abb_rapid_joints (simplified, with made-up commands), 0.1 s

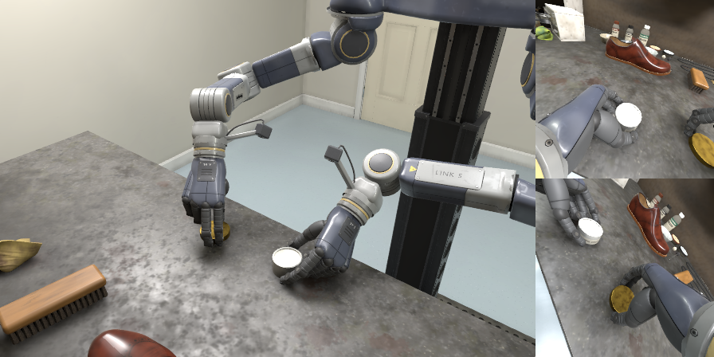R joints 56 67 -79 88 71 -63 -8, 555 -220 15, 0 0 -100, 81 58 0, 57, tips 15 9 124, 24 80 125, 6 83 125, -10 43 57, -22 41 52. L joints 20 64 -100 97 4 -71 148, 550 -55 12, 43 -62 -66, -82 -57 0, 34, tips 16 -13 125, 16 -80 126, 6 -45 64, -10 -43 57, -22 -42 52. Torso joints 617. Camera 991 253 525, -66 -53 -53, -62 78 0
T_ROB_R: MoveAbsJ [55.7,66.9,-78.8,88.5,70.7,-63.1,-7.9], v10, fine, tool0;
T_ROB_R: g_MoveTo 57.4;
T_ROB_R: Set_thumb [15.5,8.8,124.5];
T_ROB_R: Set_index [24.1,79.8,125.3];
T_ROB_R: Set_middle [6.2,82.6,125.1];
T_ROB_R: Set_ring [-9.9,43.0,57.2];
T_ROB_R: Set_little [-22.1,41.2,51.6];
T_ROB_L: MoveAbsJ [19.6,64.3,-100.1,96.8,4.3,-70.5,147.8], v10, fine, tool0;
T_ROB_L: g_MoveTo 34.1;
T_ROB_L: Set_thumb [16.4,-13.1,124.6];
T_ROB_L: Set_index [16.1,-79.5,125.7];
T_ROB_L: Set_middle [6.3,-45.0,63.7];
T_ROB_L: Set_ring [-9.8,-43.0,56.8];
T_ROB_L: Set_little [-22.1,-41.8,51.7];
Set_torso [616.7];

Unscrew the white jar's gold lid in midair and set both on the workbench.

T_ROB_R: MoveAbsJ [55.5,67.8,-78.0,89.0,71.2,-64.1,-7.3], v40, fine, tool0;
T_ROB_R: g_MoveTo 73.7;
T_ROB_R: Set_thumb [15.4,2.5,124.4];
T_ROB_R: Set_index [24.1,91.8,125.3];
T_ROB_R: Set_middle [6.2,91.6,125.1];
T_ROB_R: Set_ring [-9.9,42.0,59.2];
T_ROB_R: Set_little [-22.1,41.2,52.6];
T_ROB_L: MoveAbsJ [20.8,64.6,-99.9,98.7,4.7,-71.4,147.2], v80, fine, tool0;
T_ROB_L: g_MoveTo 47.6;
T_ROB_L: Set_thumb [15.4,-2.1,124.6];
T_ROB_L: Set_index [16.1,-89.5,125.8];
T_ROB_L: Set_middle [6.3,-44.0,68.7];
T_ROB_L: Set_ring [-9.8,-43.0,59.8];
T_ROB_L: Set_little [-22.1,-39.8,55.7];
